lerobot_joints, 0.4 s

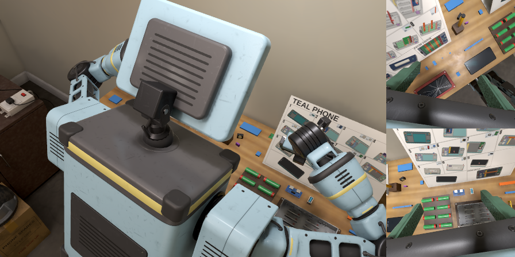R joints 89 62 -49 137 71 -98 61, 432 -261 282, 50 5 -86, 9 -100 -1, 110. L joints 90 55 -48 127 87 -98 22, 428 215 282, 25 -24 -94, -71 -71 -1, 110. Torso joints 454. Base. Camera -245 -351 1075, 53 40 -75, 59 -80 -1
{"right_j1.pos": 89.2, "right_j2.pos": 61.9, "right_j3.pos": -49.5, "right_j4.pos": 137.5, "right_j5.pos": 71.1, "right_j6.pos": -98.2, "right_j7.pos": 61.3, "right_grip.pos": 100, "left_j1.pos": 90.1, "left_j2.pos": 54.7, "left_j3.pos": -48.0, "left_j4.pos": 127.1, "left_j5.pos": 87.0, "left_j6.pos": -98.3, "left_j7.pos": 21.9, "left_grip.pos": 100, "t1.pos": 454.2, "forward.pos": 0.0, "left.pos": 0.0, "turn_left.pos": 0.0}

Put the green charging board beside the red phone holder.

{"right_j1.pos": 89.3, "right_j2.pos": 61.8, "right_j3.pos": -49.5, "right_j4.pos": 137.7, "right_j5.pos": 71.1, "right_j6.pos": -98.4, "right_j7.pos": 61.6, "right_grip.pos": 100, "left_j1.pos": 90.1, "left_j2.pos": 54.9, "left_j3.pos": -47.9, "left_j4.pos": 127.4, "left_j5.pos": 87.1, "left_j6.pos": -98.3, "left_j7.pos": 21.9, "left_grip.pos": 100, "t1.pos": 454.2, "forward.pos": 39.2, "left.pos": -38.5, "turn_left.pos": 0.3}
